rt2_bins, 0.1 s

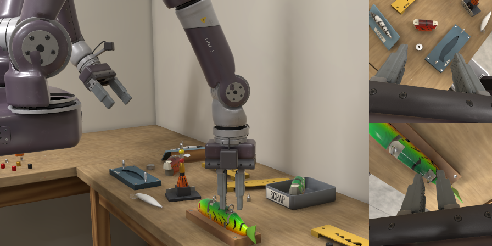R 400 -261 71, 0 0 -100, 83 -56 0, 22. L 370 353 200, 41 -57 -71, -82 -58 -1, 71. Base. Camera -142 -1259 446, 40 90 -18, 91 -41 -3

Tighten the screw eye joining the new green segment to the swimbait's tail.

0 128 128 128 128 128 171 195 128 128 128 128 128 128 62 128 128 128
